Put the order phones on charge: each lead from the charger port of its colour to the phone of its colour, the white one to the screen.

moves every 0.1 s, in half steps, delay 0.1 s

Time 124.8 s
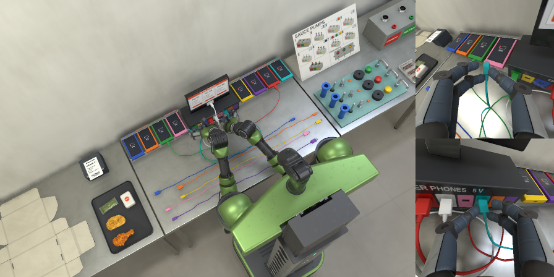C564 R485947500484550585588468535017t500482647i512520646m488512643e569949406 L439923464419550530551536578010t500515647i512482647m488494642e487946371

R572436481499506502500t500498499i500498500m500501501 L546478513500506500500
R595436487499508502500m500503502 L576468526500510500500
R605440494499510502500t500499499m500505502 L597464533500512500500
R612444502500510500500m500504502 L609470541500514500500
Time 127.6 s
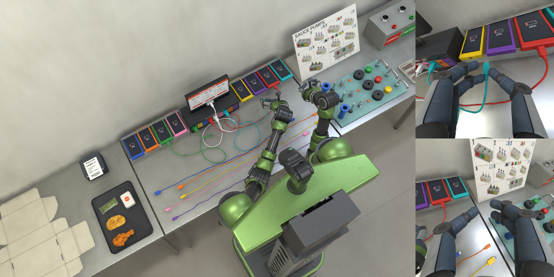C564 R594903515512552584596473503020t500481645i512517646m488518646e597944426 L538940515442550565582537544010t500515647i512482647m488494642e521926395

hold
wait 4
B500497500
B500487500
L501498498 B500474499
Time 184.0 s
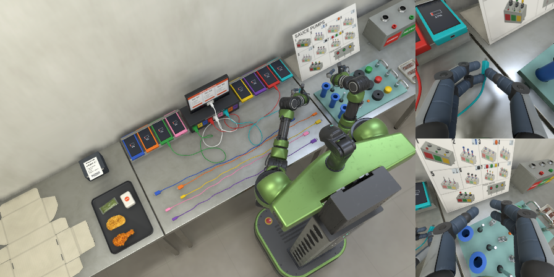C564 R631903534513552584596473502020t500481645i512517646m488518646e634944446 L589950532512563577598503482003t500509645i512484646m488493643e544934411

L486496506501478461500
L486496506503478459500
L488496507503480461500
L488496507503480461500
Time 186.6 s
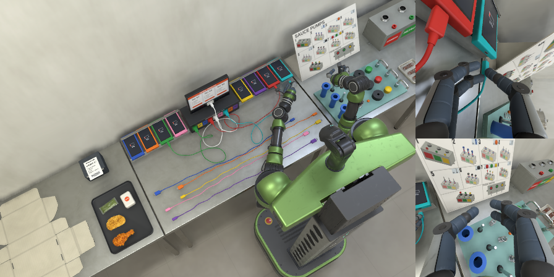C564 R631903534513552584596473502020t500481645i512517646m488518646e634944446 L577949545521542588551418527003t500509645i512484646m488493643e540938406

L493498510
hold
hold
hold
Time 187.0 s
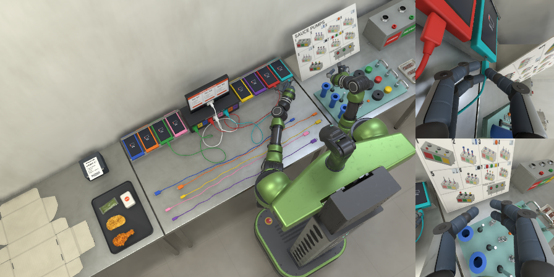C564 R631903534513552584596473502020t500481645i512517646m488518646e634944446 L576949547521542588550418527003t500509645i512484646m488493643e540936408

L499498498
hold
L498500499
L498498501
L498498501
L498496501
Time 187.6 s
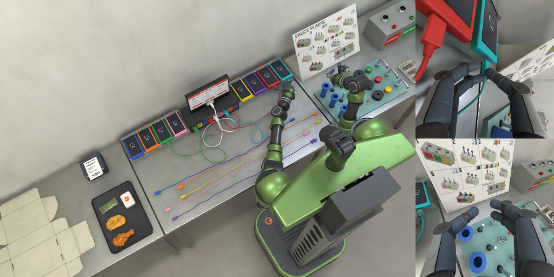C564 R631903534513552584596473502020t500481645i512517646m488518646e634944446 L576949548521542588551418527003t500509645i512484646m488493643e539936409

L497498503
L495498503
hold
hold
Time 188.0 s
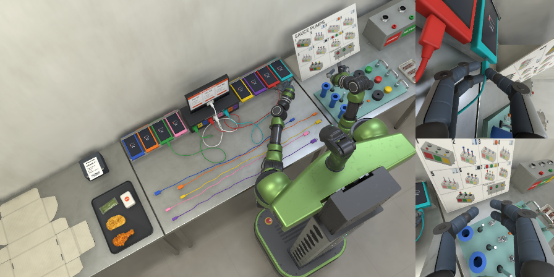C564 R632903534513552584596473502020t500481645i512517646m488518646e634944446 L576949548521542588551418527003t500509645i512484646m488493643e539936409

L498496499500500500500
L499496498
hold
hold
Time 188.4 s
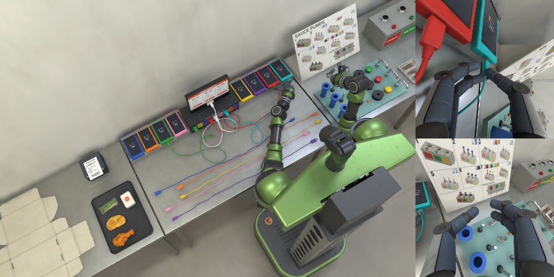C564 R631903534513552584596473502020t500481645i512517646m488518646e634944446 L576949548521542588551418527003t500509645i512484646m488493643e539936409

L496496499
hold
L496496501
L495498503
hold
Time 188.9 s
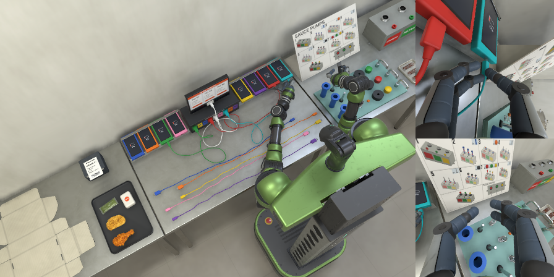C564 R632903534513552584596473502020t500481645i512517646m488518646e634944446 L576949548521542588551418527003t500509645i512484646m488493643e539936409

L495496503
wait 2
L495496503
L495496505
L492496506
hold
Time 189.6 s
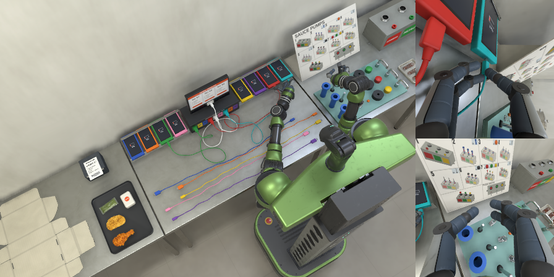C564 R632903534513552584596473502020t500481645i512517646m488518646e634944446 L576949548522542588551418527003t500509645i512484646m488493643e539935409

L492496506
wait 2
L492496508
L491496510
L488494511
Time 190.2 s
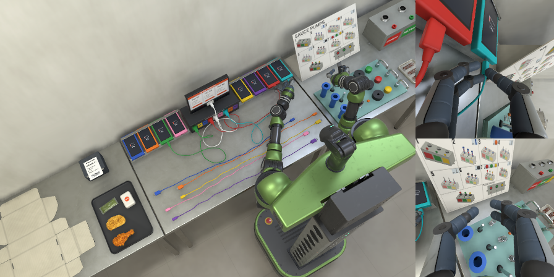C564 R632903534513552584596473502020t500481645i512517646m488518646e634944446 L576949548522542588551418527003t500509645i512484646m488493642e539935410

hold
L491494510
hold
hold
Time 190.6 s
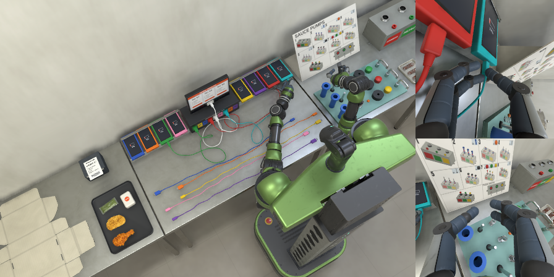C564 R632903534513552584596473502020t500481645i512517646m488518646e634944446 L575949549522542588550418527004t500509645i512484646m488493642e539935410

hold
hold
L493496509
L495496511
hold
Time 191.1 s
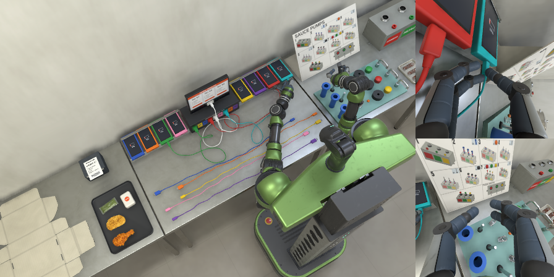C564 R632903534513552584596473502020t500481645i512517646m488518646e634944446 L575949549522543588550418527004t500509645i512484646m488493642e539935410

L493494510
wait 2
L497496503t500513501i500497500m500485505
L501498498t500515501m500483506
L501498496t500516501m500480506
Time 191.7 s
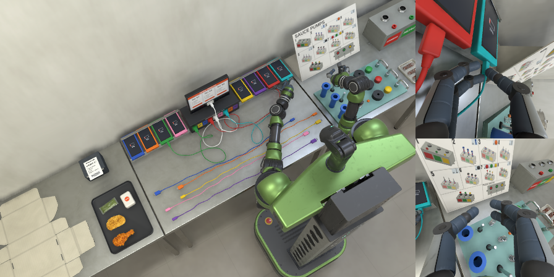C564 R632903534513552584596473502020t500481645i512517646m488518646e634944446 L575949549522543588551418527005t500510645i512484646m488493642e539934411

L502498492t500506500m500484504
Lt500499500m500498500
L503496490499500502500m500504499
L505496491495502509500t500497500m500506499
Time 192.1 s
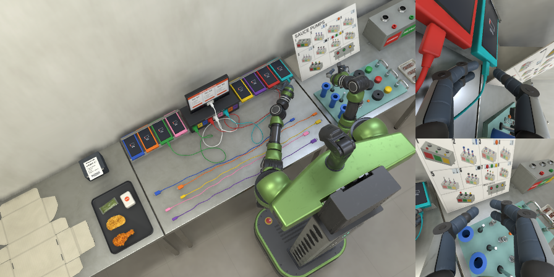C564 R631903534513552584596473502020t500481645i512517646m488518646e634944446 L575949549521542588551418527029t500523645i512481646m488474648e539935410

L506496493491502518500
L504494495487500523500
L503492497487500525500
L503490497486500529500
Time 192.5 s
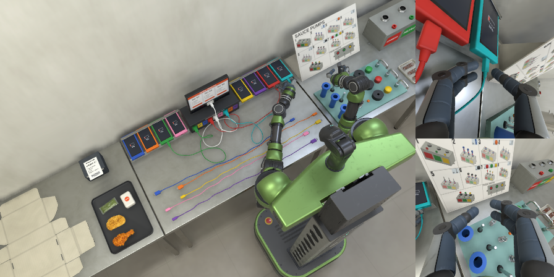C564 R631903534513552584596473502020t500481645i512517646m488518646e634944446 L576949548518548586558424530023t500520646i512481646m488480647e540935410

L505490497482500534500
L505490497479500538500
L504490499478498540500
L502492499478498540500
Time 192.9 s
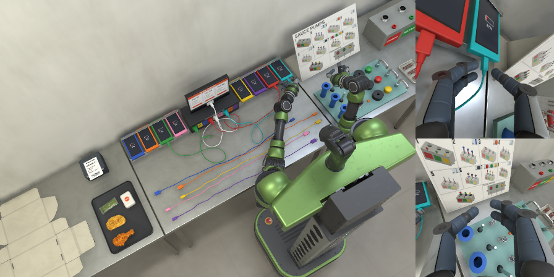C564 R631903534513552584596473502020t500481645i512517646m488518646e634944446 L577948548508559581571440537023t500520645i512481646m488480647e542933412

L502490499478498540500
L505488497478500540500
L505486497478500540500
L507486496478500540500
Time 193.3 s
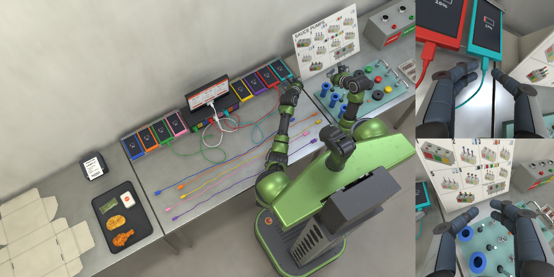C564 R632903534513552584596473502020t500481645i512517646m488518646e634944446 L577947548492569572583464543023t500520645i512481646m488480647e546928417

L507484496478498540500
L508482494478498540500
L510478493480500540500
L516460482481500538500
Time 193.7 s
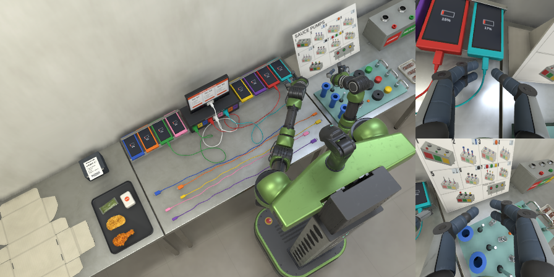C564 R631903534513552584596473502020t500481645i512517646m488518646e634944446 L578945547474573563588491547023t500520645i512481646m488480647e551921423

L521444471480500536500
L521440469483500531500
L518450474487500523500
L509470482492500514500
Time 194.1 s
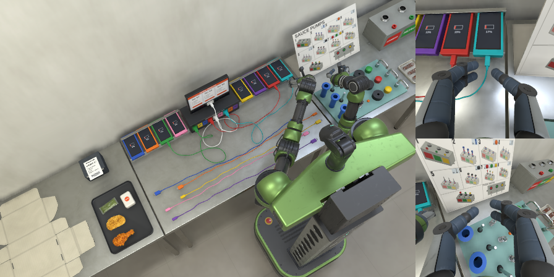C564 R632903534513552584596473502020t500481645i512517646m488518646e634944446 L581937544458572555587516546023t500520645i512481646m488480647e558913427

hold
hold
hold
L484492477500496500500t500499500m500502499
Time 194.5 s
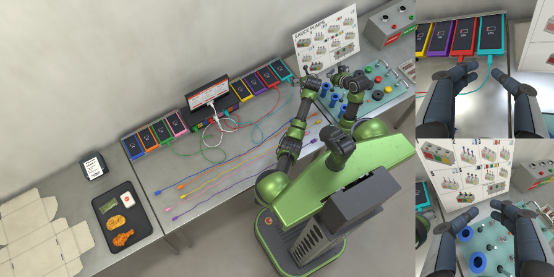C564 R631903534513552584596473502020t500481645i512517646m488518646e634944446 L582934542453571552586524545023t500520645i512481646m488480647e560911427

L465488455501490502500i500501500m500501499
L443484428501484504500m500501500
L427482413501480504500
L414484407501478504500
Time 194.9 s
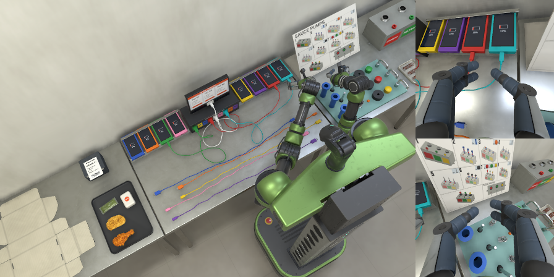C564 R632903534513552584596473502020t500481645i512517646m488518646e634944446 L576932533449570549583524551021t500519645i512482646m488481647e559917423

L406490407499476504500
L400494412499474504500
R495498496500502500500 L395498414499474504500
R477502493500510500500 L395500416500474506500
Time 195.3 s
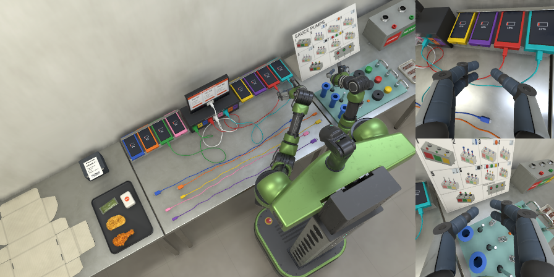C564 R631903534513552584596473502020t500481645i512517646m488518646e634944446 L559930518441569542575526561021t500519645i512482646m488481647e553928414

R453504489500520500500 L394500418500474506500
R426508481501530498500 L394500418500474506500
R407508478501538498500 L394498418501474504500
R397514473499544498500 L394500418499476504500
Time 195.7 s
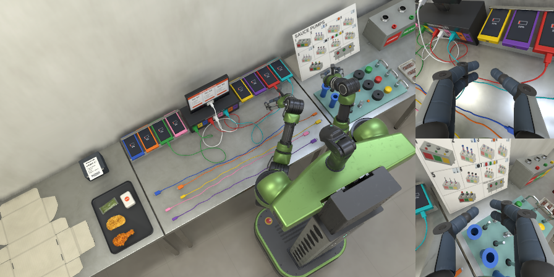C564 R623905532524553582595472489020t500481645i512517646m488518646e628946444 L540930503434567533564528572021t500519645i512482646m488481647e546937406

R396514471499546498500 L394498418499476504500
R400522464501546498500 L394500418498474506500
R404530458501546498500 L396498419500474506500
R411544448501546498500 L396500419500474506500
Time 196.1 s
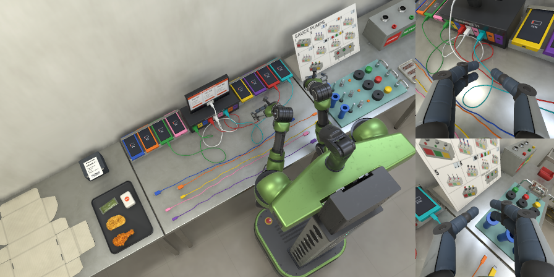C564 R605908527546553571589471464020t500481645i512517646m488518646e614946440 L521930489428566522552529581021t500519645i512482646m488481647e539942398

R415554441501544498500 L396500419501476504500
R423566433501544498500 L396500419501476504500
R431574427501542498500 L396498419501476504500
R439582422501542498500 L396498419501474504500
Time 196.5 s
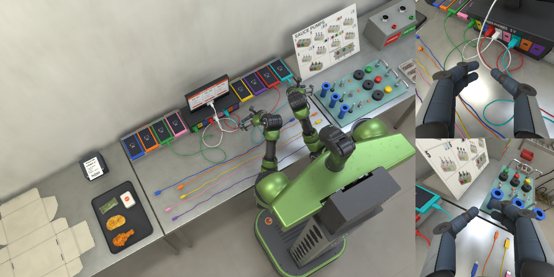C564 R591918517564552556575470441020t500481645i512517646m488518646e606947432 L503930475424564512539530587021t500519645i512482646m488481647e533947390

R442586419501540498500 L396500419499474504500
R444586418499540498500 L396500419498476506500
R446588420498540499500 L396500419498476506500
R445590428498540499500 L396498419500476506500
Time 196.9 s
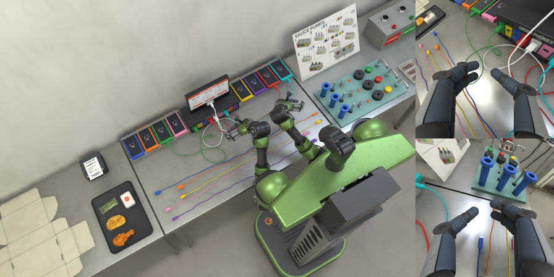C564 R580934502577551538558469425020t500481645i512517646m488518646e604949425 L484930460422562500524531592021t500519645i512482646m488481647e528949383

R446592439500538500500 L398500419501476504500
R454580458500532500500 L398500419501476504500
R464564473500524500500 L398498421501474504500
R479536486 L396498421500474506500
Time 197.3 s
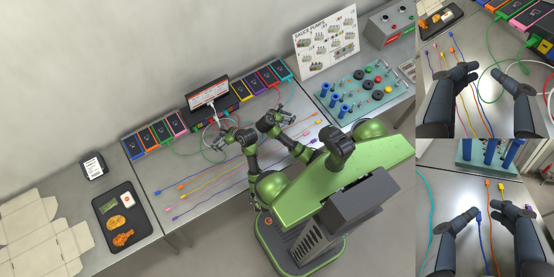C564 R571949492584551520540469414020t500481645i512517646m488518646e600948423 L465930446421560489510530595021t500519645i512482646m488481647e524951376

R493516494499506502500 L396498419500476506500
R501502498 L398500419498476506500
L398498419500476506500
L398498421501476504500
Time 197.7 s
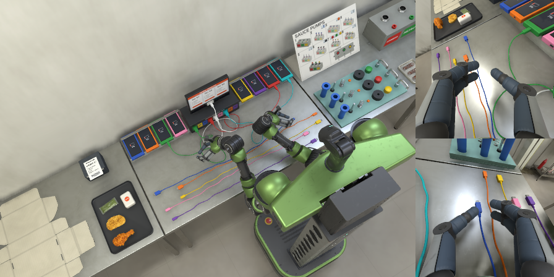C564 R570952491584551517536469412020t500481645i512517646m488518646e598947423 L446931432422558477494531595021t500519645i512482646m488481647e521951372

L396498419501476504500
L396498421499476504500
L398502421498476506500
L396512425500476506500
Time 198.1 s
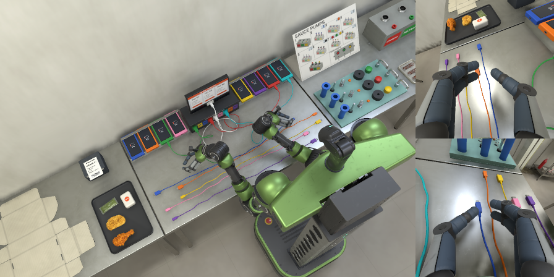C564 R569952491584551517536469412020t500481645i512517646m488518646e598947424 L427931418425556465480530593021t500519645i512482646m488481647e516951372

L395524431500476506500
L396542442501478504500
L400560451501478504500
L408576459501478504500
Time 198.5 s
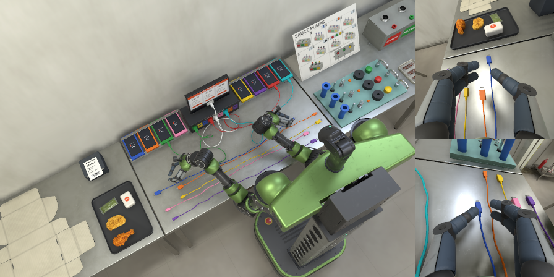C564 R569952491584551517536469412020t500481645i512517646m488518646e598947424 L408936406429554455466529589021t500519645i512482646m488481647e510950371

L417584464500476506500
L435578471500478506500
L456562479501482504500
L478536490501488502500
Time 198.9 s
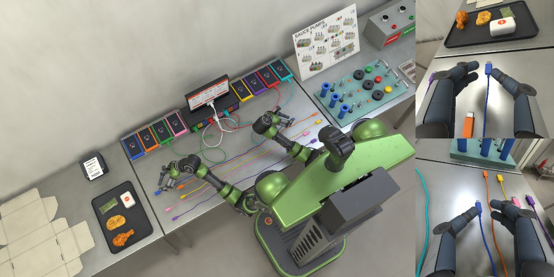C564 R569952491584551517536469412020t500481645i512517646m488518646e598947423 L394950399435553445452528583021t500519645i512482646m488481647e505949371

hold
hold
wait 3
R502500501 L504498501
hold
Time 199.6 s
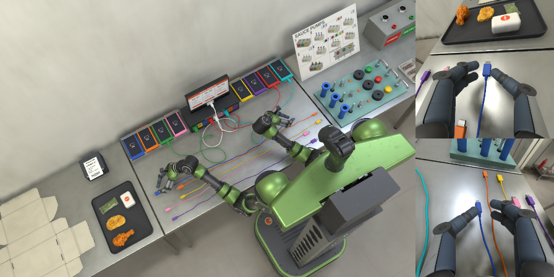C564 R569952491584551517536469412020t500481645i512517646m488518646e598947423 L392953398437553443449527581021t500519645i512482646m488481647e504949371

L504498501
hold
R502500499
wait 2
R513512506 L496508493
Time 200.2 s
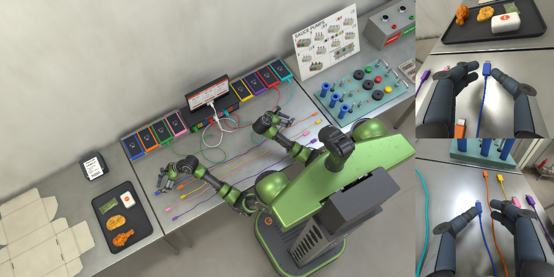C564 R569953491584551517536469412020t500481645i512517646m488518646e598947423 L392953399437553443449527582021t500519645i512482646m488481647e504949371

R522524510500498500500 L492520485499502502500
R522532510 L492528485
R513532506 L496526493
R506522502 L499516498
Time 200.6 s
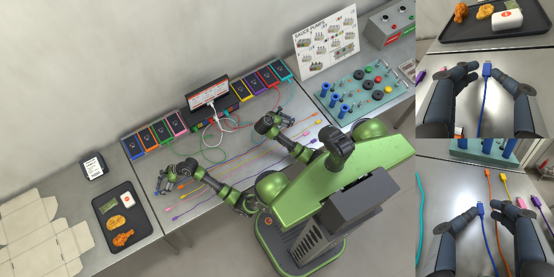C564 R572957493584551517537469413020t500481645i512517646m488518646e601948423 L391957397436552443449527582021t500519645i512482646m488481647e505949370

hold
L502500499500500500500
Lt500501500
hold
Rm500490500
Rt500501500m500474487
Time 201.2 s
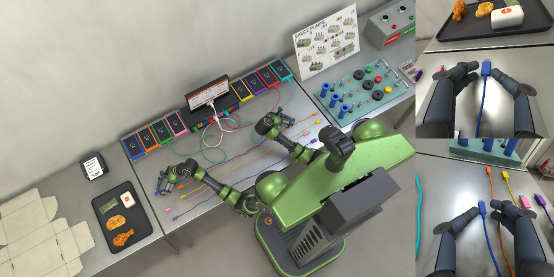C564 R572958493584551518537469412019t500482645i512517646m488517646e602948422 L391959397436552443449527582021t500519645i512482646m488481647e505949370

Rt500520495m500476487
hold
Rm500481485
Rt500514495m500473481 Lt500501501
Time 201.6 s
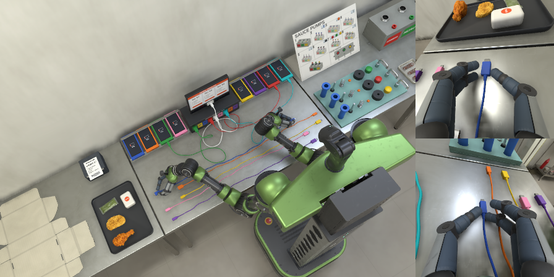C564 R572959493584551518537469413008t500488645i512517646m488508642e602949422 L391959397436552443449527582021t500519645i512482646m488481647e505949370

Rt500512496
hold
hold
hold
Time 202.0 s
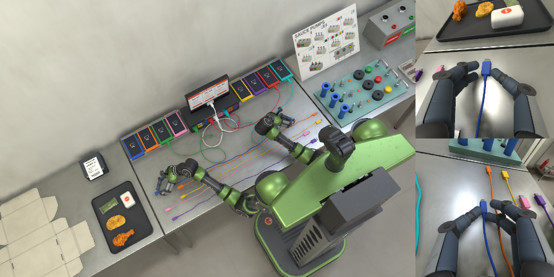C564 R572959493584551517537469413008t500487646i512517646m488507642e602948422 L391958397436552443449527582021t500519646i512482646m488481647e505949370

L501498498t500502500
L501496498
hold
L501500498
hold
L502502499
